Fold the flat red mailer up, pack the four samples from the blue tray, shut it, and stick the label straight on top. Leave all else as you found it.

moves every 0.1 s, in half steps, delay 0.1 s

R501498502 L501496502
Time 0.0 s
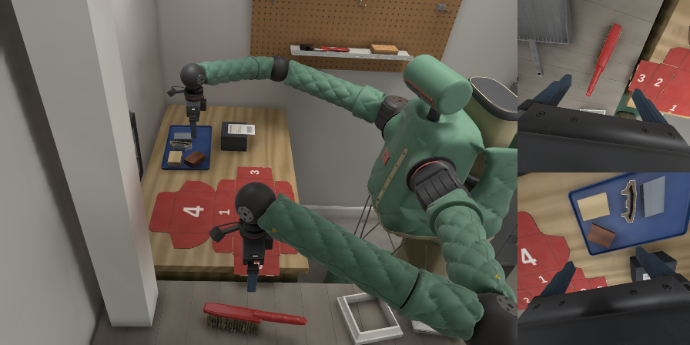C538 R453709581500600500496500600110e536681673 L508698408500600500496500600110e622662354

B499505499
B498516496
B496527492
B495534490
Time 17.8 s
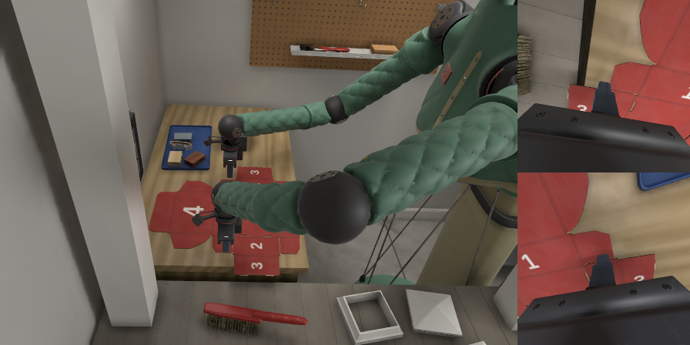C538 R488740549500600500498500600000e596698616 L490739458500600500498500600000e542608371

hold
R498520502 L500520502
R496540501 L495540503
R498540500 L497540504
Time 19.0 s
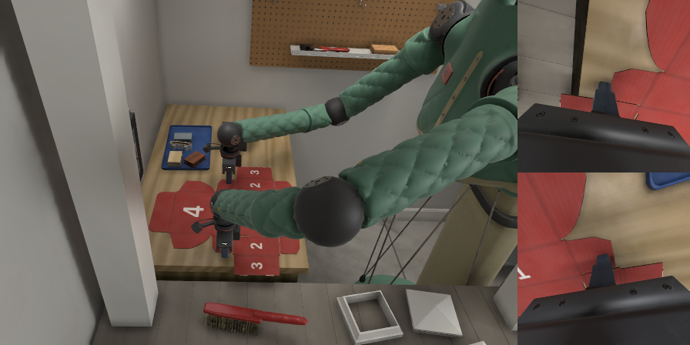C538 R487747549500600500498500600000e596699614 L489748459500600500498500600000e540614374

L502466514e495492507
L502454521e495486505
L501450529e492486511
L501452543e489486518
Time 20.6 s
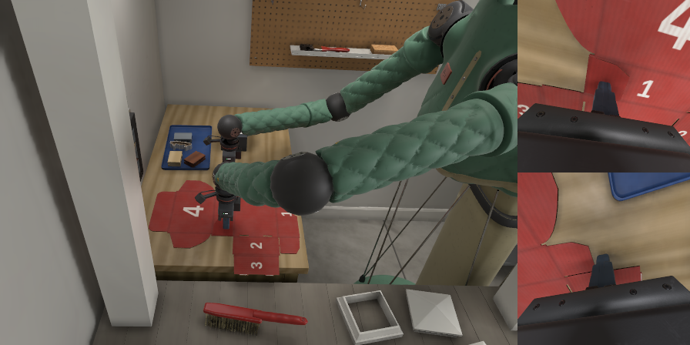C538 R487746559500600500498500600000e598697620 L489746488500600500498500600000e532616395

R501502470
R503486472
R503470484
R501456480
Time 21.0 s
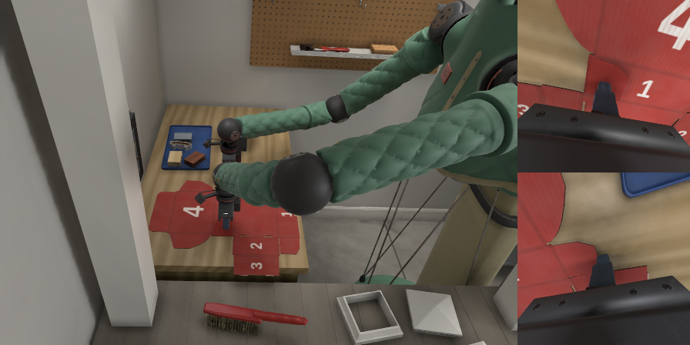C538 R487747556500600501498499600000e597698618 L489746488500600500498500600000e532616395

R503452472
R503454460
R503462446
R504474430
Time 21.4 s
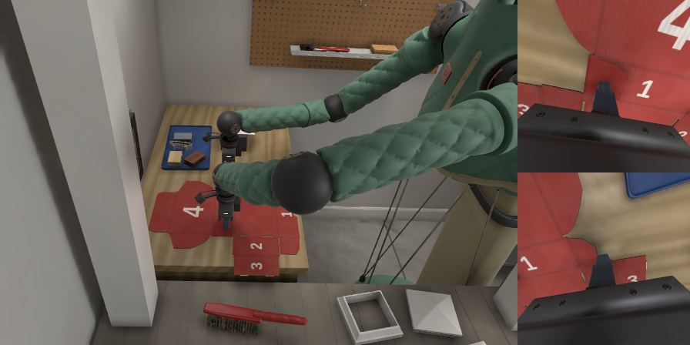C538 R487736551500600501498499600000e594697616 L489746488500600499498501600000e532616395

R504492418
R502514419
R503528427
R505540446
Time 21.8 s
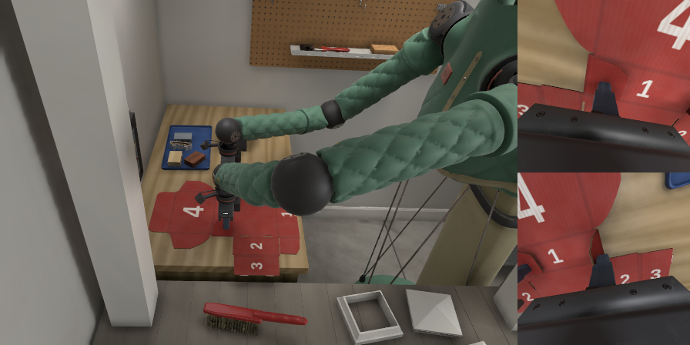C538 R487735536500600500498500600000e590699607 L489746488500600500498500600000e532616395

R504546468
R502538486
R503522494 L502494500
R502470502 L503456496e499482496
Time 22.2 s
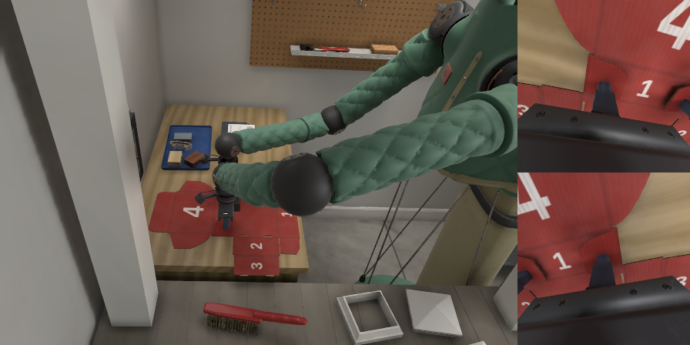C538 R487745528500600500498500600000e591702601 L489746488500600500498500600000e532616395

R503420509 L504414490e499450482
R512400526 L515400472e507440463
R529416542 L536420456
R562452541 L565454451
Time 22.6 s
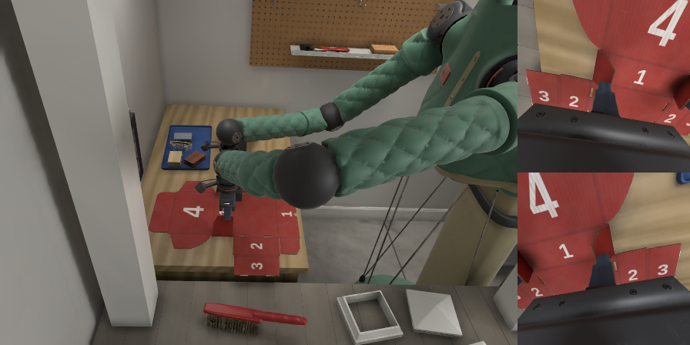C538 R489730532500600500498500600000e589700604 L491730484500600500498500600000e533606389

R589488536 L591488453e526496446
R602504534e555500568 L603504455e525502452
R602504534e548486584 L603504459e526502454
R606506535e558490575 L605504457e529506452
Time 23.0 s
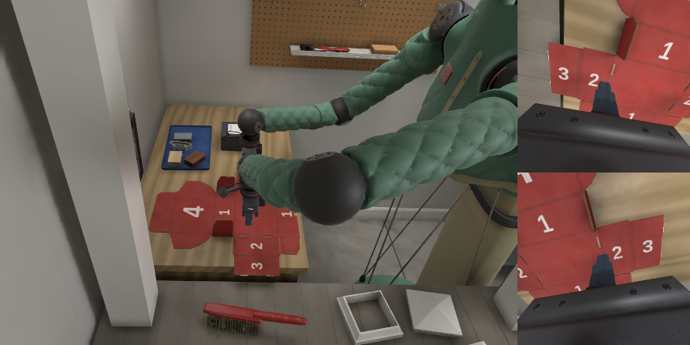C538 R507727539499600500498500600000e600700617 L510727474499600500498500600000e539601375

R608508533 L605504457e539526440
R608508533 L605506455e548546435
R598514531 L599514456
R574542527 L575542464
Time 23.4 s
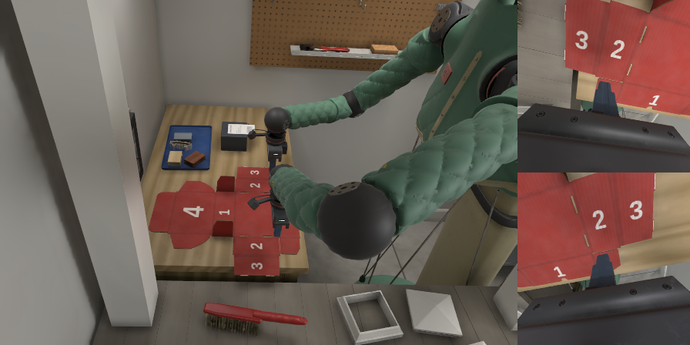C538 R530729547499600500498500600000e616699632 L532729465499600500498500600000e548605361

R547566522 L547566476
R522550514 L522550488
R507520505 L507520495
hold
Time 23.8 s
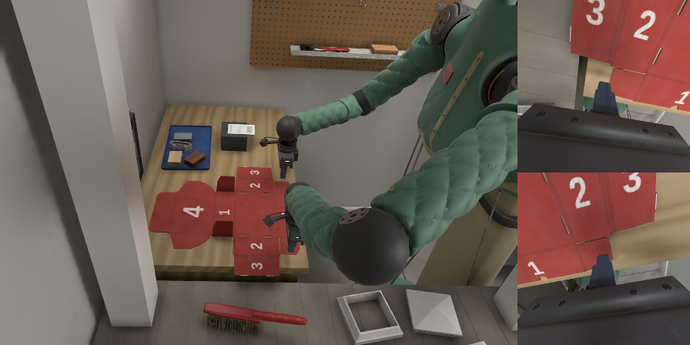C538 R538739550500600500498500600000e628700638 L541739460500600500498500600000e553614356

L504496501
hold
R502496500
hold
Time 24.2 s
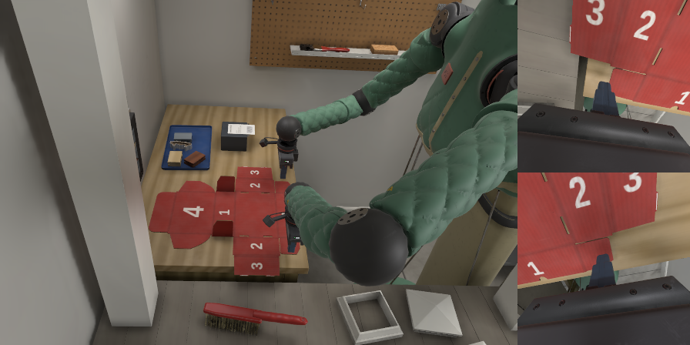C538 R538739550500600500498500600000e628700638 L541739460500600500498500600000e553614356

R502496500 L504498501
hold
L502496500
hold
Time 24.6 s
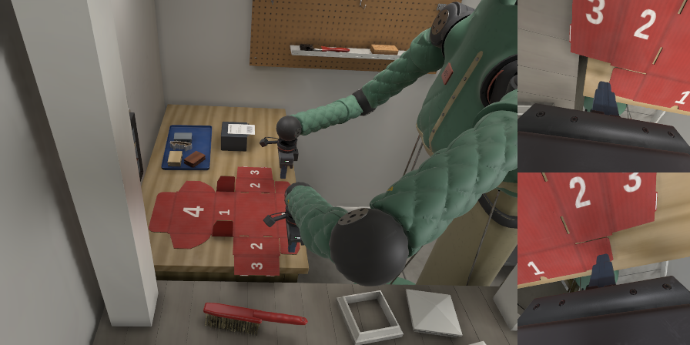C538 R538738550500600500498500600000e628700638 L541739460500600500498500600000e553614356

hold
R502524500 L502524500
R500546500 L502546500e510554502
R500544500 L504546503e512558502
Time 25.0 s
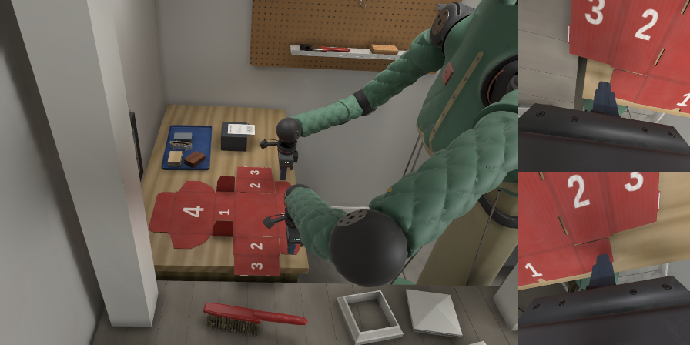C538 R539742550500600500498500600000e629700638 L541742460500600500498500600000e553615356

R500528498 L502530502e503534509
R502514498 L502512511e491514517
L503500517
L501484516
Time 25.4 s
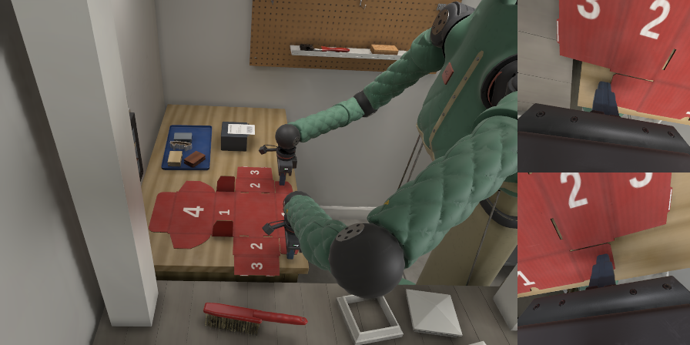C538 R538747550500600500498500600000e630701637 L541748461500600500498500600000e554623357

L500468514
L500454520
L501450529e486478510
L501454543
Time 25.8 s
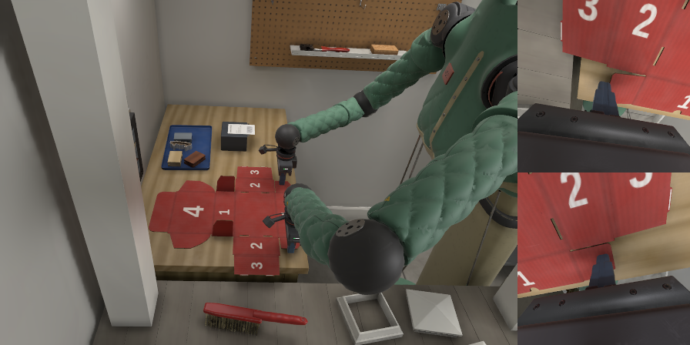C538 R538747551500600501498499600000e630701637 L541741463500600499498501600000e553621357

L501460555
L500472571
L500492583e461516560
L498514579e462526568
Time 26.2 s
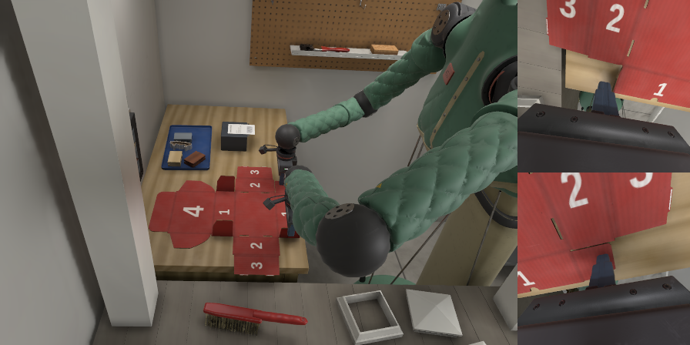C538 R538747550500600501498499600000e629701637 L541734475500600499498501600000e548618363

R504504501 L500528571e468534566
R503490507 L501540551e478538557
R503478519 L503544531e487534540
R501480543 L503538515e494526525
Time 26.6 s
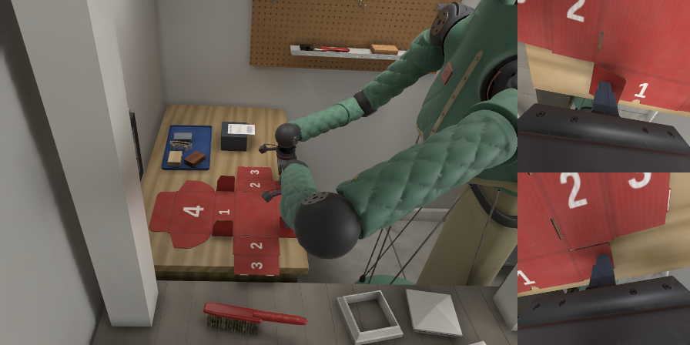C538 R538746551500600500498500600000e630701637 L540741488500600499498501600000e542625377

R502494557 L505528507
R503512539
R503522509 L502504500
R501516482
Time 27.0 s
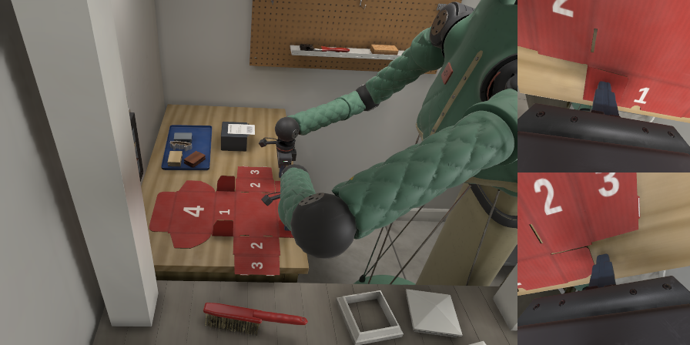C538 R538746560500600500498500600000e633697644 L540746489500600500498500600000e541628380

R499502469
R501486474
R501468484
R503456480
